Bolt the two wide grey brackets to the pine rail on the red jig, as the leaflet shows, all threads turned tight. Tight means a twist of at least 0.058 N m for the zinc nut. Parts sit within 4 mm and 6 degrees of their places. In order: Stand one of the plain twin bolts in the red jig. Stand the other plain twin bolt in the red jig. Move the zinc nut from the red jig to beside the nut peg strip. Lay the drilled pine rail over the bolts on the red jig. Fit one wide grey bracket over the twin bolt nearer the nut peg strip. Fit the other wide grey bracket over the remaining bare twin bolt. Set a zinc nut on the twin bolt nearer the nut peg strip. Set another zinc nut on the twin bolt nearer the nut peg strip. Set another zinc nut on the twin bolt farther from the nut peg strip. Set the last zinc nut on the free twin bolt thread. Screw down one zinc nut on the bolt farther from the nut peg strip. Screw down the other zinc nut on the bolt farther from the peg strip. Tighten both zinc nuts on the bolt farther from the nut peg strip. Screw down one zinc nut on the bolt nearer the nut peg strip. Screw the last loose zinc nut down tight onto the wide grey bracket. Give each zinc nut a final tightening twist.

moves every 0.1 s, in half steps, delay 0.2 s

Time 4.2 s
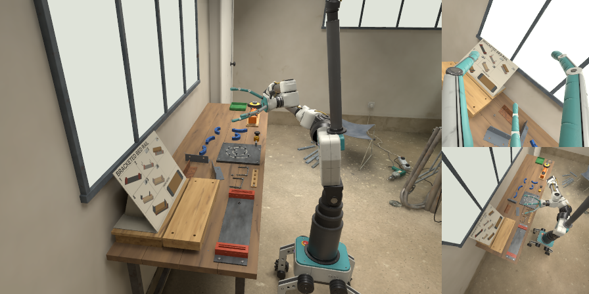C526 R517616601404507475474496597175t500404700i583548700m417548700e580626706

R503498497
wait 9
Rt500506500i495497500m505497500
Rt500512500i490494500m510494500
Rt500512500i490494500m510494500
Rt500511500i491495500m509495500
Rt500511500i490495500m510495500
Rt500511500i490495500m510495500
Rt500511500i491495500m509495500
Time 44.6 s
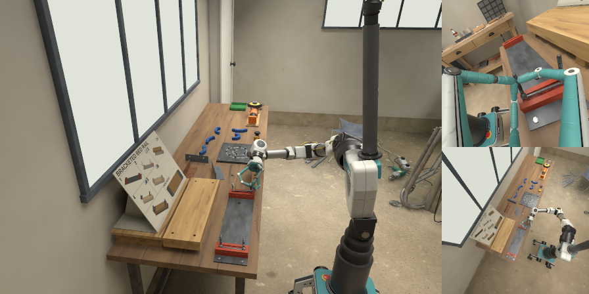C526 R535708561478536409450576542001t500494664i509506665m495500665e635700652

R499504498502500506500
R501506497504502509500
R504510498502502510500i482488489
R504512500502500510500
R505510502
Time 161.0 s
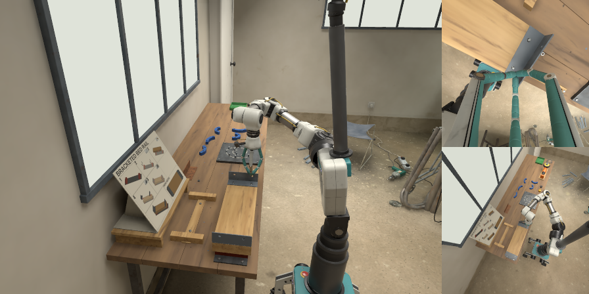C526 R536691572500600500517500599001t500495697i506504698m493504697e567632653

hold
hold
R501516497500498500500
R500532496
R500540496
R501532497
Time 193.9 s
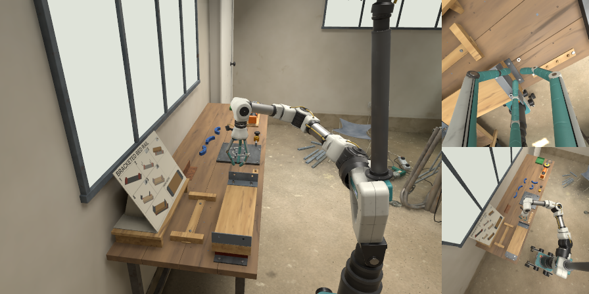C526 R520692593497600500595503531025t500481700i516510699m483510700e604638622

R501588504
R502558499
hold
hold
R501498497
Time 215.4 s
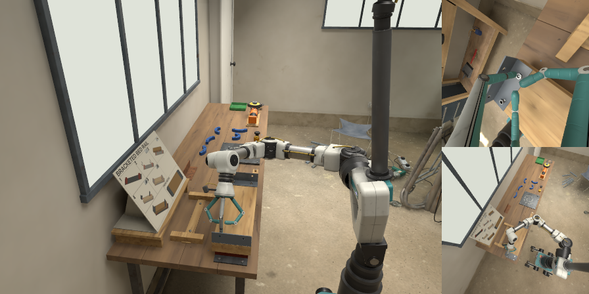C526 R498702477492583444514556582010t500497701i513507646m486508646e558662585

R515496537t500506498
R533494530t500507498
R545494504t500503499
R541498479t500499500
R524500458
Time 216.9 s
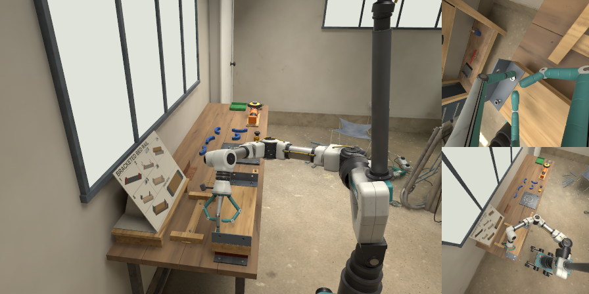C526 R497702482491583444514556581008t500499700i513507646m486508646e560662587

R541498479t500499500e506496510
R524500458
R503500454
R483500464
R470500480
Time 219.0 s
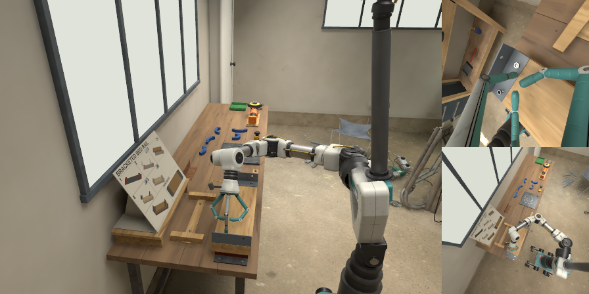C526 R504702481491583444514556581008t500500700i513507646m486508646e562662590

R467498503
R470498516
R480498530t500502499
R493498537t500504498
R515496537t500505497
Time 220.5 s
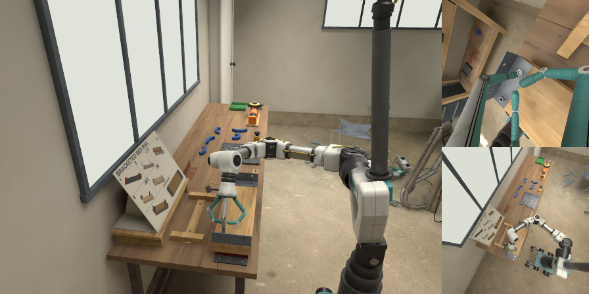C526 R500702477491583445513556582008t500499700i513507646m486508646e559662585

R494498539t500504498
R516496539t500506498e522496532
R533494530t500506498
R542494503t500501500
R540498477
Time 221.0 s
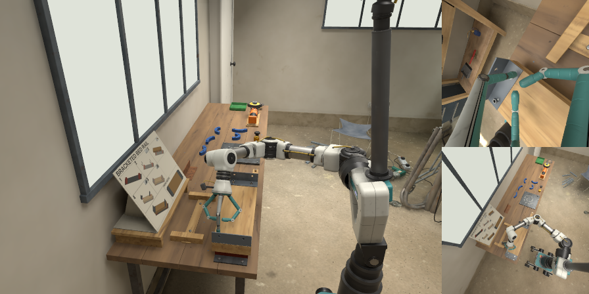C526 R498702483491583444513556582008t500501699i513507646m486508646e562662590

R524500458t500499501
R503500454t500499500
R481500464t500499500
R468500480
R466500501
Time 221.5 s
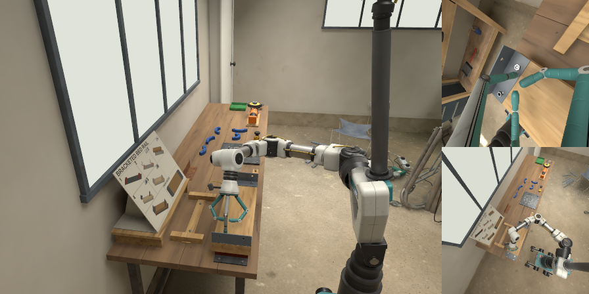C526 R502702478491583444513556582008t500501700i513507646m486508646e560661587

R470498516
R482498531
R496498538t500504499
R515498537500500500500t500506498
R533496528t500506498
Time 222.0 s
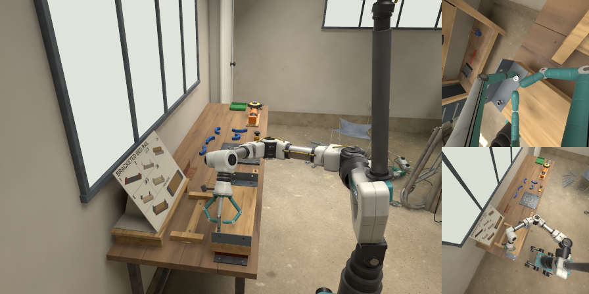C526 R496702479491583444513556581010t500496701i513507646m486508646e560662587

R542494503t500501500
R540496477t500499501
R524500458
R503502454t500499500
R481500464
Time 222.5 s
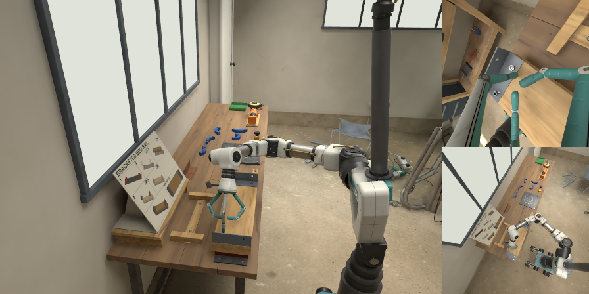C526 R502702483491582444513557581008t500501700i513507646m486508646e562662591

R471500481
R468498500
R470498516
R480498530
R494500539t500504499
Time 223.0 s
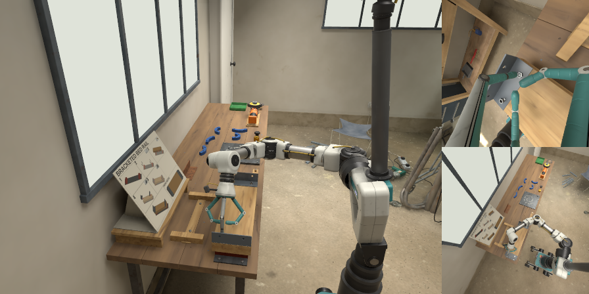C526 R499702477491583444513556581009t500498700i513507646m486508646e559662585

R515498537t500505498
R533496528t500506498
R542494503t500502499
R542498481t500499500
R529500475
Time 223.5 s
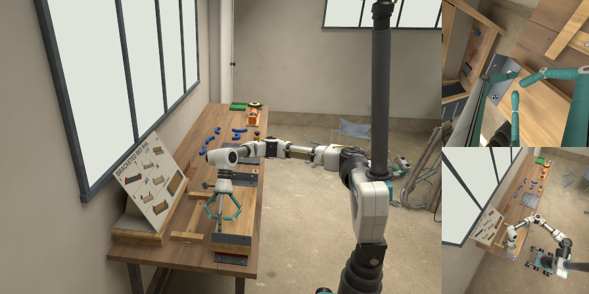C526 R499702484491582444513557581009t500501699i513507646m486508646e562663591

hold
hold
hold
R501470497
R505442496
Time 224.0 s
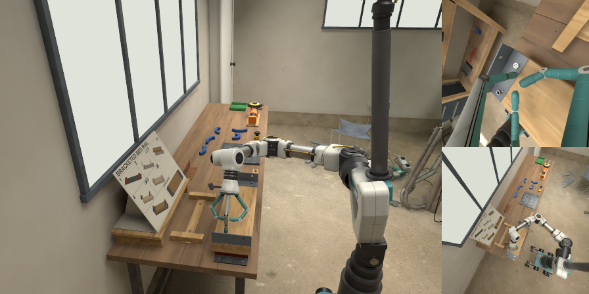C526 R504702481491583444513557581008t500500699i513507646m486508646e562663591

R517416493e496456500
R537410490e500452504
R564428483e507462512
R587460476e514480518
R595508473
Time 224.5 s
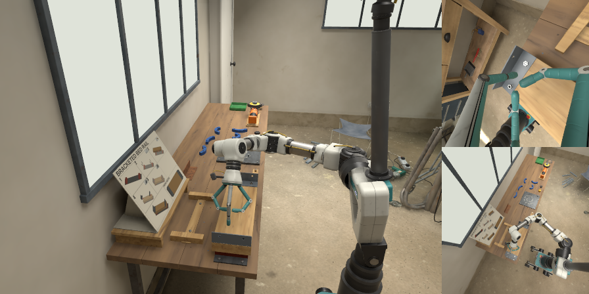C526 R509687480491583444513556581008t500500699i513507646m486508646e562654591

R586546474
R563574481
R539580489
R519570494
R509552496
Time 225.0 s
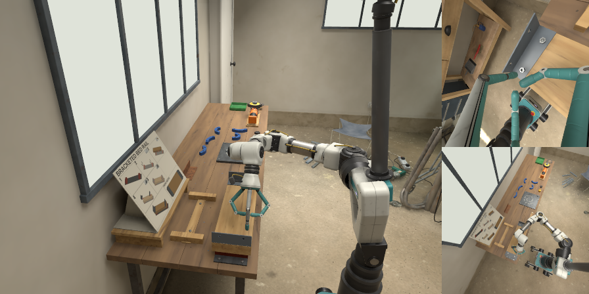C526 R525696476490583444513556581008t500500699i513507646m486508646e565658595

R503528497
hold
R501502497
hold
hold
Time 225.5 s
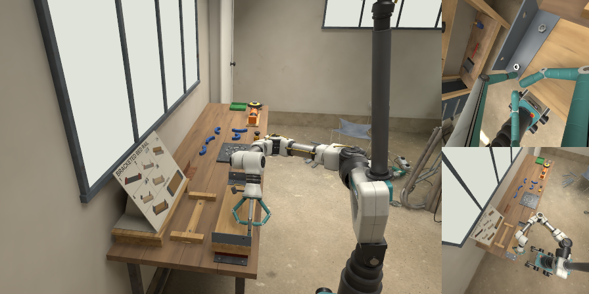C526 R526703476491582444513557581008t500500700i513507646m486508646e566662595

R501500497t500500501
R501502497
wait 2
R497500488
R489498478
R478498478
R469498487
R467498503
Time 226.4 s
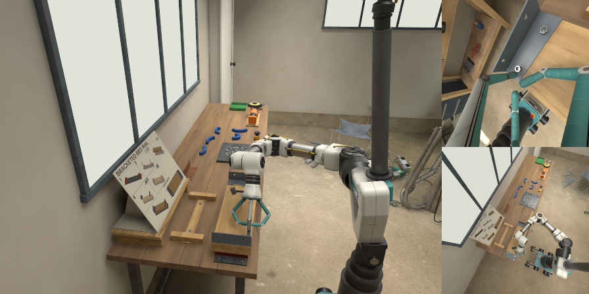C526 R524703473491582444513557581008t500500700i513507646m486508646e564662593

R469498515500500500500t500501499
R479498528
R493498537t500505498
R515496537t500506497
R533494530t500507497
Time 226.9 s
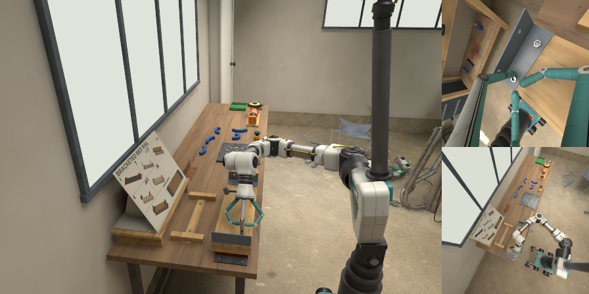C526 R518703477491583444513556581010t500496701i513507646m486508646e565663594

R542494503e517494521
R540498477t500500501
R524500458t500497501
R505502453t500497501
R481500464
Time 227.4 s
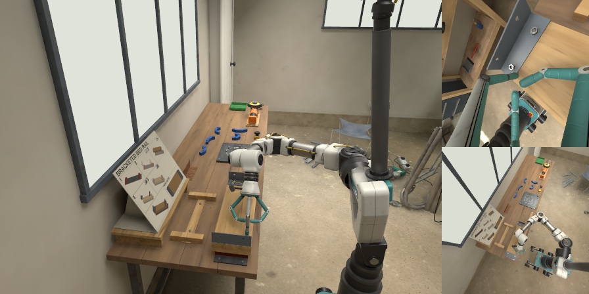C526 R525703477491582444513557581009t500502699i513507646m486508646e567662596

R468500480
R466498501
R470498516t500501500
R480498530
R493498537t500504499
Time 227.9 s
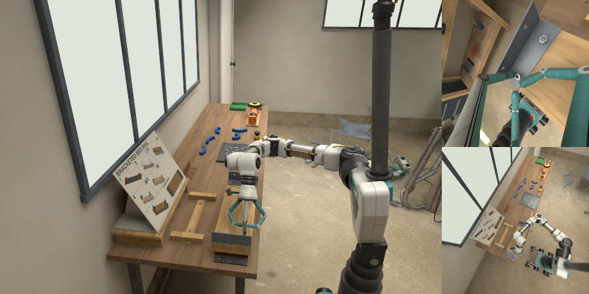C526 R520703474492583444513556582010t500497701i513507646m486508646e563662592

R515496537t500506498
R535494527
R544496502t500503499
R540498477t500499500
R524500458
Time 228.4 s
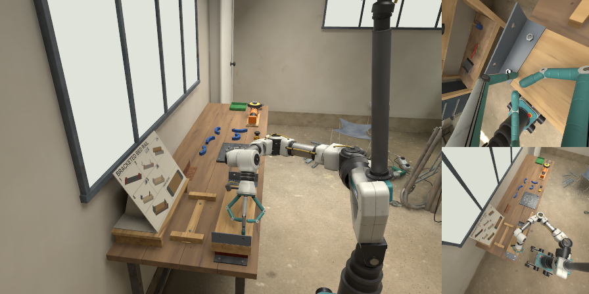C526 R522703480491582444513557581009t500502699i513507646m486508646e568662598

R503500454
R481500464
R469500482
R468498502
R470498516
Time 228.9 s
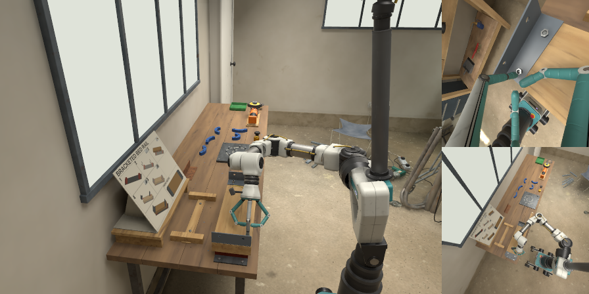C526 R523703473491583444513556582008t500500699i513507646m486508646e564662592

R480498530t500502500
R493498537t500504499
R515496537t500506498
R533494528t500506498
R542496503t500503499e517494521
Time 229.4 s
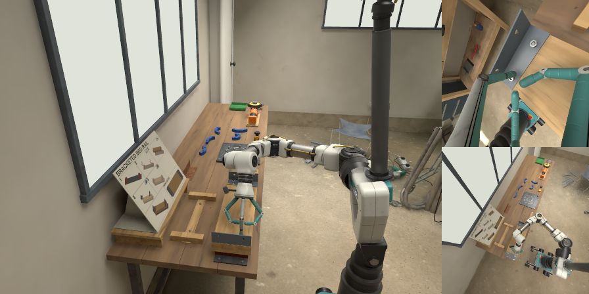C526 R519703478491582444513557581008t500500700i513507646m486508646e566663595

R541498479t500499500
R524500458
R505500453
R481500464
R469500482
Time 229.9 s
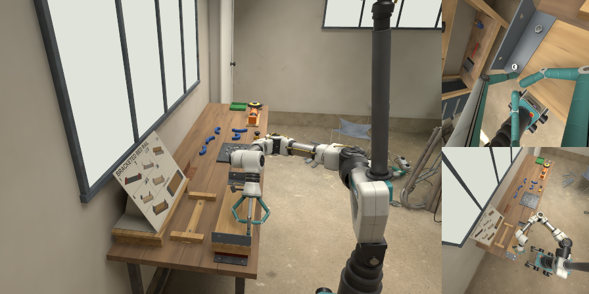C526 R525703475491582444513557581008t500500699i513507646m486508646e565661595

R466498501
R470498516
R480498530
R493498537t500504499
R515496537t500506498
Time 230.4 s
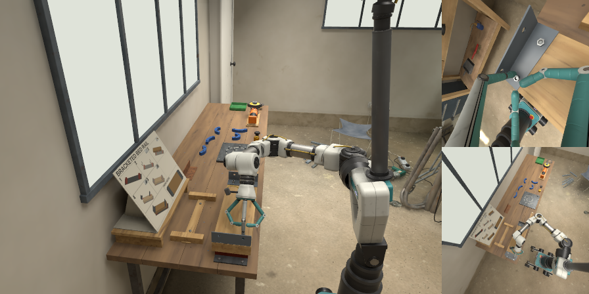C526 R519703475491583444513556581010t500496701i513507646m486508646e564662593

R535494527
R544496502
R542498481t500499500
R529500475
hold
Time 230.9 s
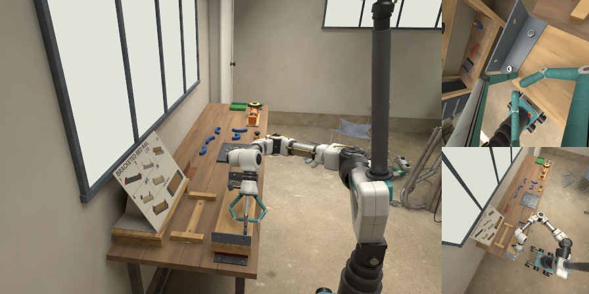C526 R524703479491582444513557581009t500502699i513507646m486508646e568662597

R506498493t500499501
hold
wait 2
R495498483
R487498468
R477498468
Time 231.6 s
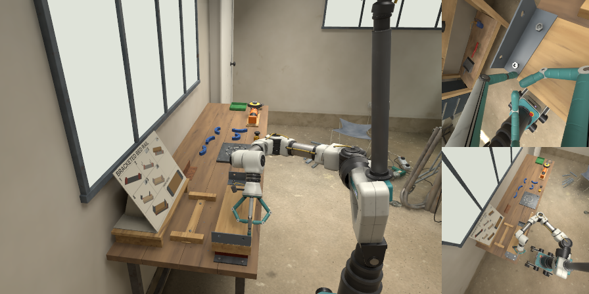C526 R526703477491582444513557581008t500500700i513507646m486508646e567662596

R469498482
R468498502
R470498516
R480498530t500503499
R493498537t500505498
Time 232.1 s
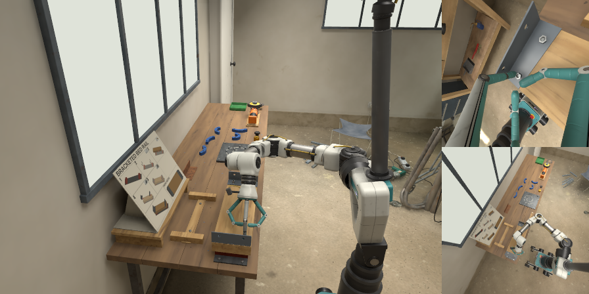C526 R520703474492583444513556581010t500496701i513507646m486508646e563662592

R517496536t500506497
R535494527t500506497
R542494503t500501500e517494521
R540498477t500499501
R522500459t500498501
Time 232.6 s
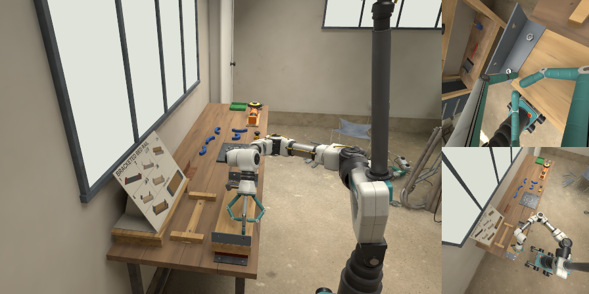C526 R522702480491582444513557581009t500502699i513507646m486508646e568662598

R503500454
R481500464
R469500482
R468500500
R470498516
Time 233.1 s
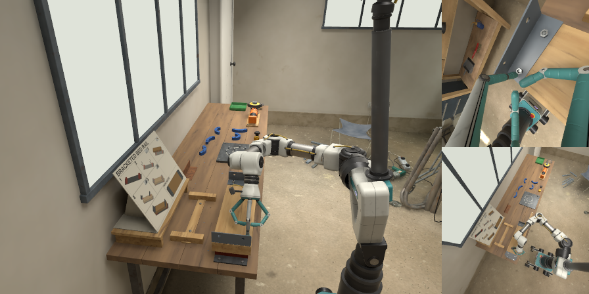C526 R523702473491583444513556582008t500500700i513507646m486508646e564661593

R480498530
R494498539t500505498
R515496537t500506498
R535494529t500506498
R542494503t500501500
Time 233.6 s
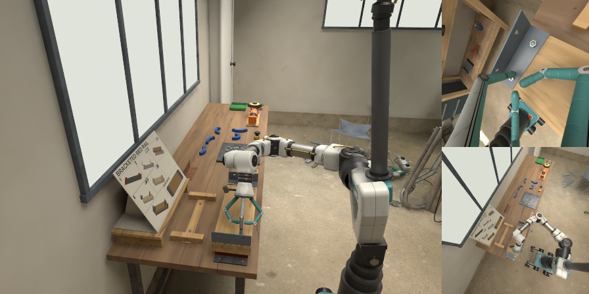C526 R519703479491582444513557581008t500501699i513507646m486508646e566662596

R540498477t500499500
R522500459t500498501
R503500454
R481500464
R469500482
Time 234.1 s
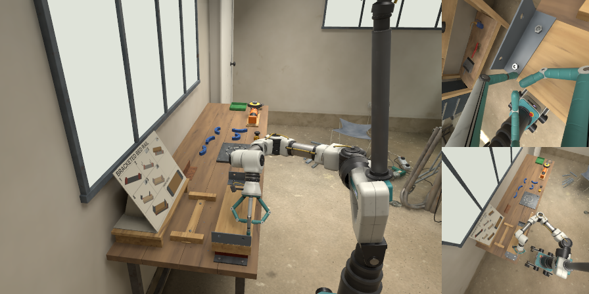C526 R525702476491582444513557581008t500501700i513507646m486508646e567662596

R468498500
R470498516
R480498530
R494498539t500505498
R515496537t500506497
